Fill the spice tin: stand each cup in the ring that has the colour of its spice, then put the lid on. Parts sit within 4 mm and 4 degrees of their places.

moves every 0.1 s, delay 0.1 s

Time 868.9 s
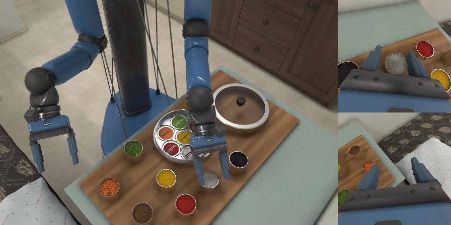C553 R427675336522559422404500472078e431666455 L532691334518558420402500478055e523659461

hold
hold
hold
L500492501
L500484501500500500533
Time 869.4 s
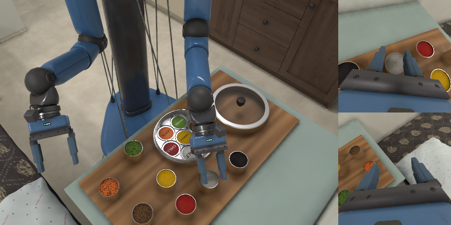C553 R427675336522559422404500472078e431666455 L532691334518558420402500478045e523659461

L499478504
L498478507
L498489508
L499501506
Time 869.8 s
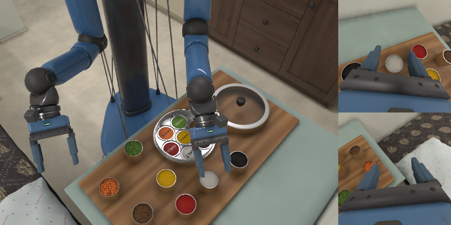C553 R427675336522559422404500472078e431666455 L531682337518558420402500478072e523659462

L500504504
hold
hold
L500500500
L500501499
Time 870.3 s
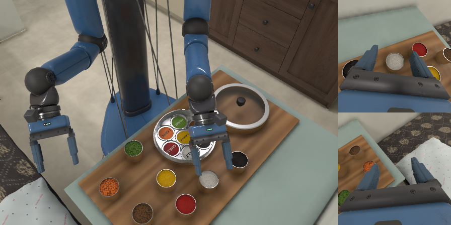C553 R427675336522559422404500472078e431666455 L531683338518558420402500478078e523660464

L500506497
L501512495
L501514494
L501512494
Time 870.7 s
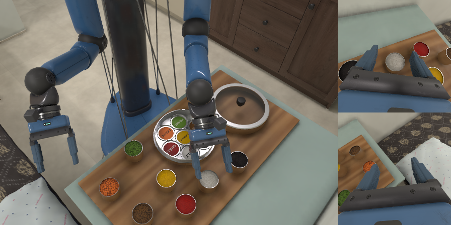C553 R427675336522559422404500472078e431666455 L532687336518558420402500478078e523659463

L501509495
L500506497500500500467
L500503499
L500502500
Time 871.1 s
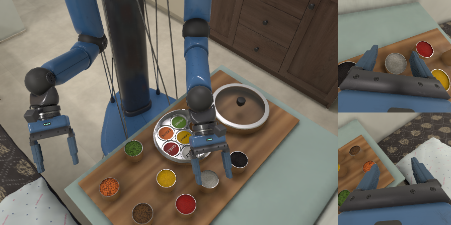C553 R427675336522559422404500472078e431666455 L532691334518558420402500478078e523659461

hold
L500500500
hold
hold
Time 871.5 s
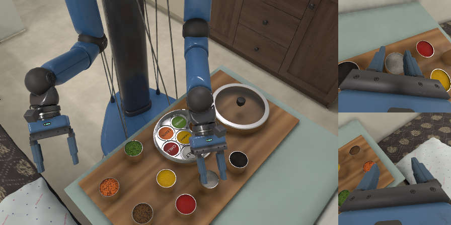C553 R427675336522559422404500472078e431666455 L532691334518558420402500478045e523659461

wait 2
L500492500
L500483501500500500533
L499478504
L498479508
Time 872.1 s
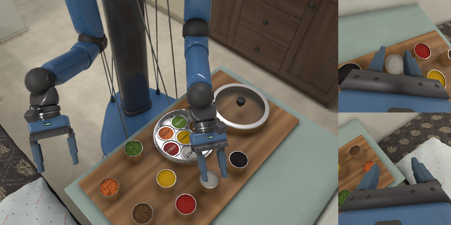C553 R427675336522559422404500472078e431666455 L532686335518558420402500478046e523659461

L499489508
L499501507
hold
L500502501
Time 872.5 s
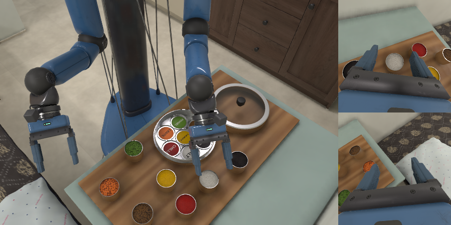C553 R427675336522559422404500472078e431666455 L531683338518558420402500478078e523660464

hold
hold
L501506497
L501512495
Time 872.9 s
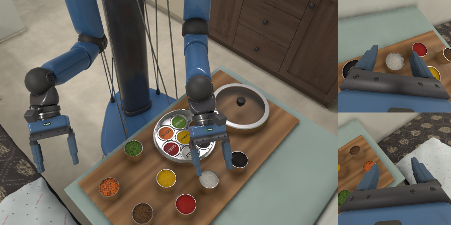C553 R427675336522559422404500472078e431666455 L531683338518558420402500478078e523660464

L501514494
L501513494
L501509495
L501505497500500501467
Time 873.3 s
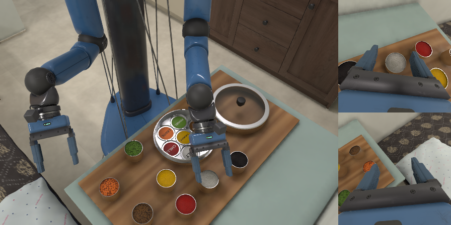C553 R427675336522559422404500472078e431666455 L532690335518558420402501478078e523659462

L500503499
L500502500500500500500
hold
L500500500
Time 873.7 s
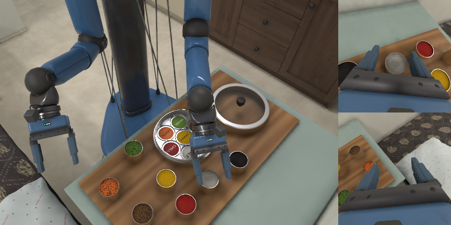C553 R427675336522559422404500472078e431666455 L532691334518558420402500478066e523659461

hold
hold
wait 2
L500492500
L500484501500500500533
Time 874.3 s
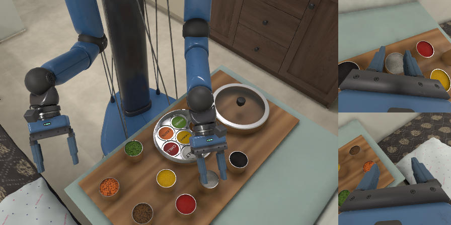C553 R427675336522559422404500472078e431666455 L532691334518558420402500478045e523659461

L499478504
L498478508
L498489508
L499501506
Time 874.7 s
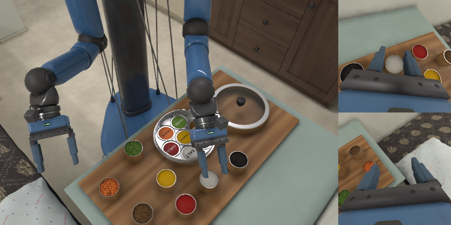C553 R427675336522559422404500472078e431666455 L532683336518558420402500478045e523659462

L499504503
L500502501
hold
hold
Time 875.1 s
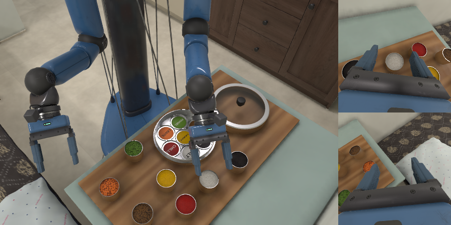C553 R427675336522559422404500472078e431666455 L531683338518558420402500478078e523660464

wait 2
L500506497
L501513495
L501514494
L501512494
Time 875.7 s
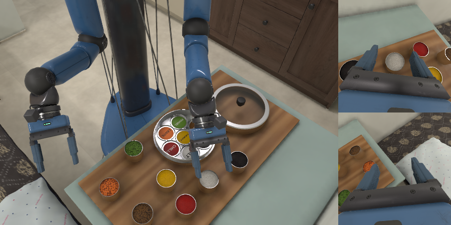C553 R427675336522559422404500472078e431666455 L531686337518558421402500478078e523659463

L501509496
L501506498500500500467
L500503499
L500502499
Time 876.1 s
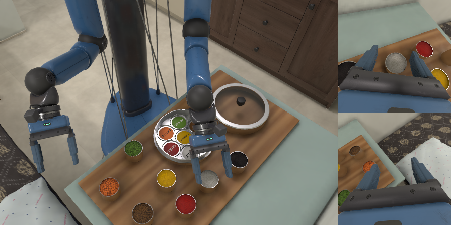C553 R427675336522559422404500472078e431666455 L532690335518558420402500478078e523659461

hold
hold
hold
hold
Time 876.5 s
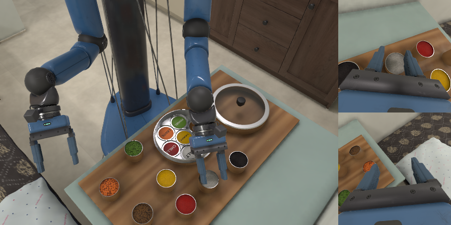C553 R427675336522559422404500472078e431666455 L532691334518558421402500478045e523659461

hold
hold
L500492500
L499484501500500500533
L499478505
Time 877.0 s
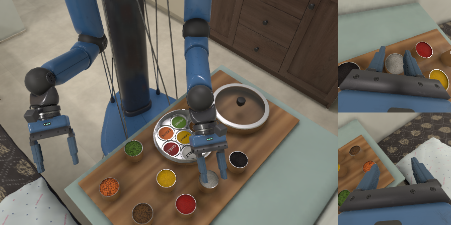C553 R427675336522559422404500472078e431666455 L532689334518558420402500478045e523659461

L499478508
L499489508
L499501506
L499504503
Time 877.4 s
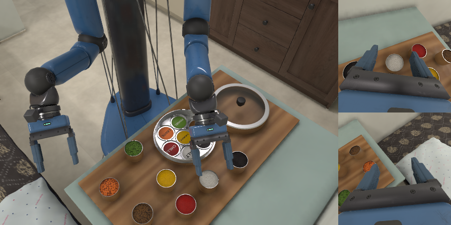C553 R427675336522559422404500472078e431666455 L531682338518558421402500478078e523659463

hold
L500501500
hold
L500501500
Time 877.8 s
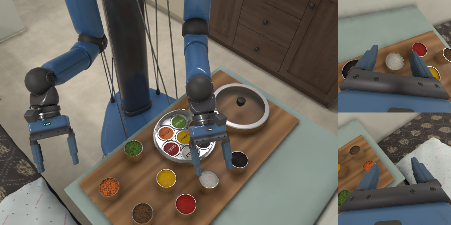C553 R427675336522559422404500472078e431666455 L531683338518558421402500478078e523660464

L501506497
L501512495
L502513494
L501512494
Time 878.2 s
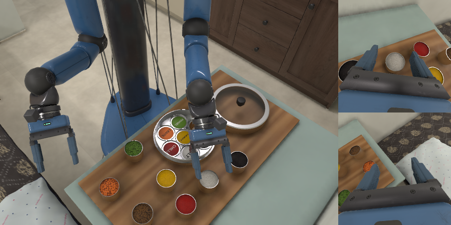C553 R427675336522559422404500472078e431666455 L531687336518558421402500478078e523659463

L501509496
L500506498500500500467
L500503498
L500502499
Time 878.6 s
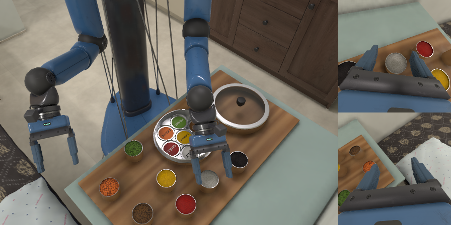C553 R427675336522559422404500472078e431666455 L532691335518558421403500478078e523659461

hold
hold
hold
hold
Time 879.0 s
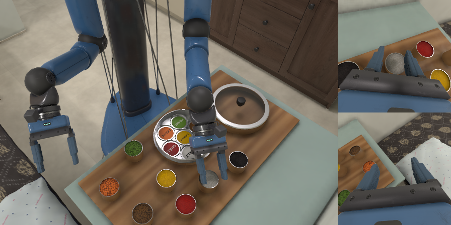C553 R427675336522559422404500472078e431666455 L532691334518558421402500478045e523659461

hold
hold
L500492500
L500484501500500500533
L499478504
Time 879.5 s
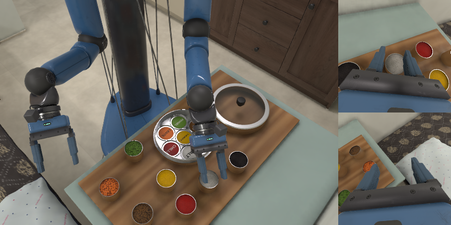C553 R427675336522559422404500472078e431666455 L532689334518558421402500478045e523659461

L498478507
L498489508
L499502507
hold
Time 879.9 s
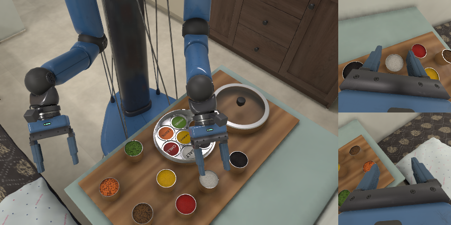C553 R427675336522559422404500472078e431666455 L531682337518558421402500478067e523659463

hold
hold
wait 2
L500506498
L501513495
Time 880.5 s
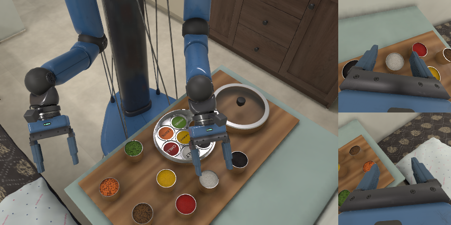C553 R427675336522559422404500472078e431666455 L531683338518558421402500478078e523660464

L501514494
L501512494
L501509496
L501506498500500500467
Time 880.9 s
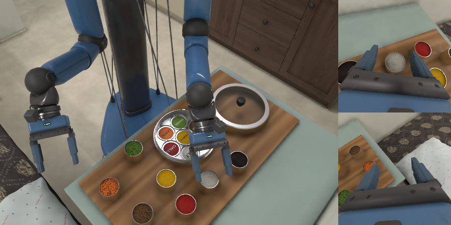C553 R427675336522559422404500472078e431666455 L532689335518558421402500478078e523659462

L500503499
L500502499
hold
L500500500
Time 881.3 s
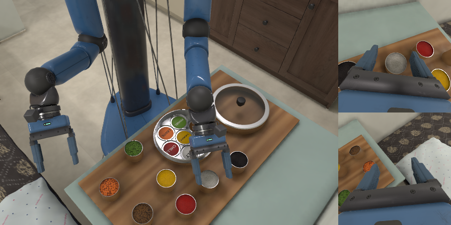C553 R427675336522559422404500472078e431666455 L532691335518558421403500478074e523659461

hold
hold
hold
hold
L500492501
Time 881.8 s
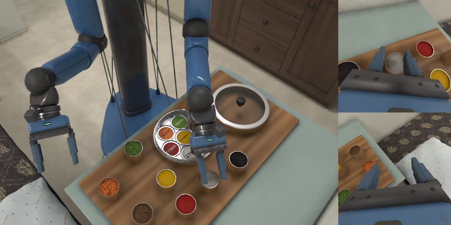C553 R427675336522559422404500472078e431666455 L532691334518558421403500478045e523659461

L500484501500500500533
L499479504
L498478507
L498489508
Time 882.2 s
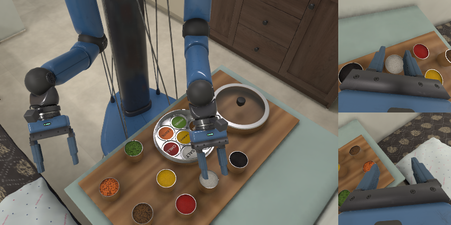C553 R427675336522559422404500472078e431666455 L532684336518558421402500478045e523659461

L499501506
L500504503
hold
hold
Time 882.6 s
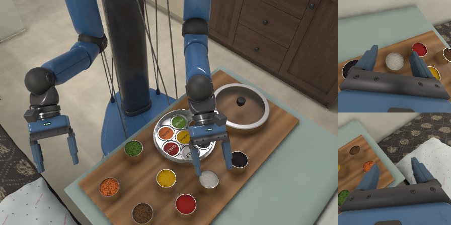C553 R427675336522559422404500472078e431666455 L531683338518558421402500478078e523660464

hold
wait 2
L500506497
L501513495
L502514494
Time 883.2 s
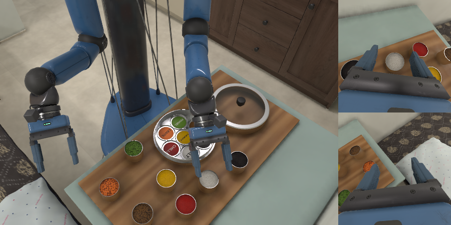C553 R427675336522559422404500472078e431666455 L531685337518558421403500478078e523660463

L501512494
L500509496
L500506498499500500467
L500503499
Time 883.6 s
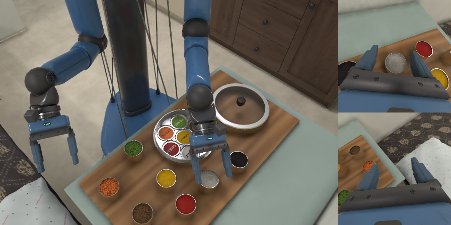C553 R427675336522559422404500472078e431666455 L532690335518558420403500478078e523659461

L501502500
hold
L500500500
hold
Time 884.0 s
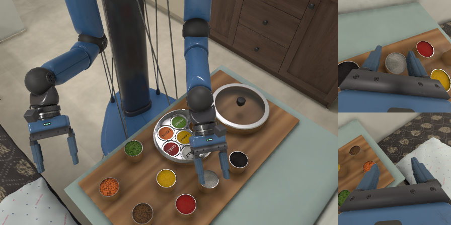C553 R427675336522559422404500472078e431666455 L532691335518557420403500478054e523659461

hold
hold
hold
L500492500
L500484501500500500533
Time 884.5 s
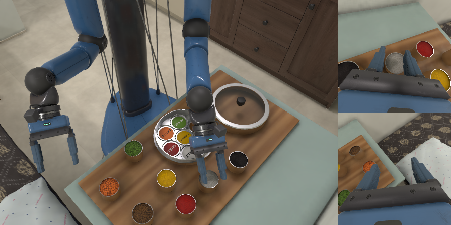C553 R427675336522559422404500472078e431666455 L532691335518557420403500478045e523659461

L499478504
L498478507
L498489508
L499501506
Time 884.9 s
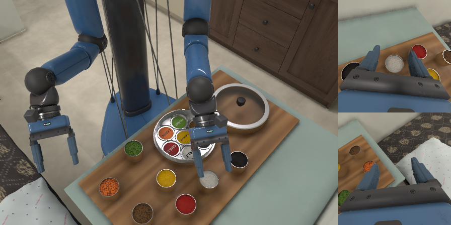C553 R427675336522559422404500472078e431666455 L531682337518557420402500478076e523659462

L500505503
hold
hold
hold
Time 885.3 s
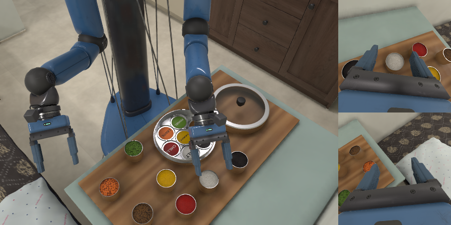C553 R427675336522559422404500472078e431666455 L531683338518557420403500478078e523660464

L500506498
L501512495
L502513494
L501512494
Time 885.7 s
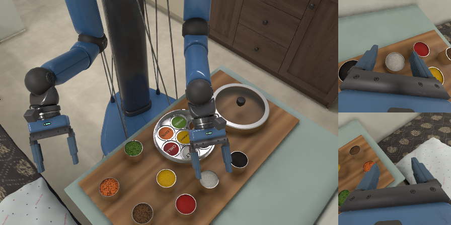C553 R427675336522559422404500472078e431666455 L531687336518557420403500478078e523660463

L501509496
L500506497500500500467
L500503499
L500502499
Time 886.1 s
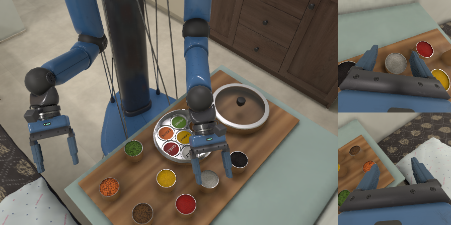C553 R427675336522559422404500472078e431666455 L532691335518557420403500478078e523659461

hold
hold
hold
hold
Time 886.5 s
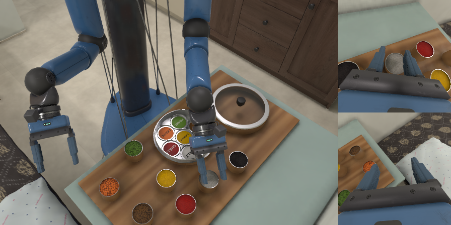C553 R427675336522559422404500472078e431666455 L532691334518557420403500478045e523659461

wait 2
L500492501
L500484502500500500533
L499479504
L498478507
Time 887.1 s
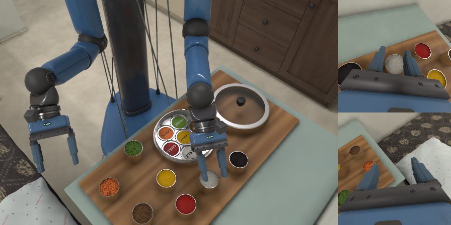C553 R427675336522559422404500472078e431666455 L532686335518557420403500478045e523659461

L498489508
L499501506
L500504503
hold
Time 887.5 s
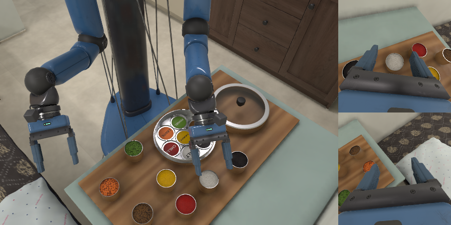C553 R427675336522559422404500472078e431666455 L531683338518557420403500478078e523660464

hold
hold
L500506498
L501513495
L501514493
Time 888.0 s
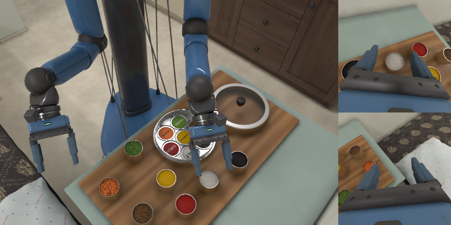C553 R427675336522559422404500472078e431666455 L531683338518557420403500478078e523660464

L501512494
L501509496
L501506497500500500467
L500503499
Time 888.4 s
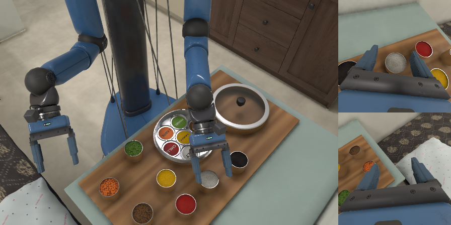C553 R427675336522559422404500472078e431666455 L532690335518557420403500478078e523659462

L500502500
hold
hold
hold
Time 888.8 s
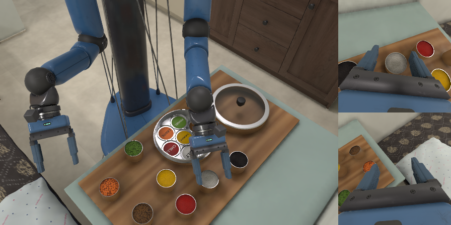C553 R427675336522559422404500472078e431666455 L532691335518558420403500478067e523659461

hold
hold
hold
L500492500
L500484501500500500533
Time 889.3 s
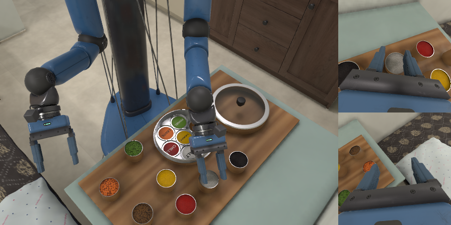C553 R427675336522559422404500472078e431666455 L532691335518558420403500478045e523659461

L499478504
L498478507
L498489508
L499501506
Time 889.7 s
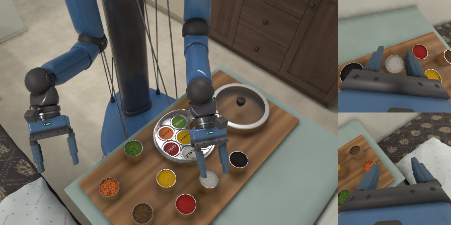C553 R427675336522559422404500472078e431666455 L531683336518558420403500478060e523659462

L500504503
hold
hold
hold
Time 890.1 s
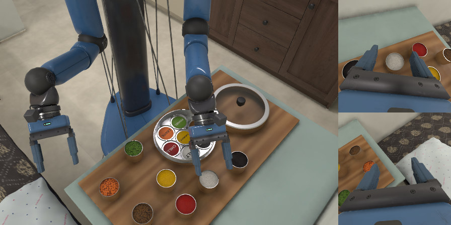C553 R427675336522559422404500472078e431666455 L531683338518558420403500478078e523660464

L501507498
L501513495
L501514494
L501512494
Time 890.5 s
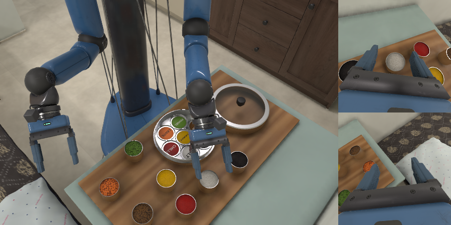C553 R427675336522559422404500472078e431666455 L531686337519558420403500478078e523659463

L501509496
L500505497500500500467
L500503499
L500502500
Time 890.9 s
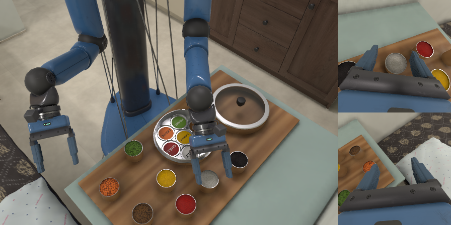C553 R427675336522559422404500472078e431666455 L532690335519558420403500478078e523659461

hold
hold
hold
hold
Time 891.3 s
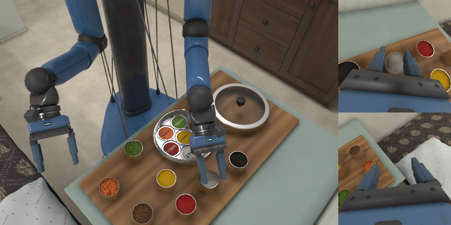C553 R427675336522559422404500472078e431666455 L532691335519558420403500478045e523659461

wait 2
L500492500
L500484501500500500533
L499479504
L498478507
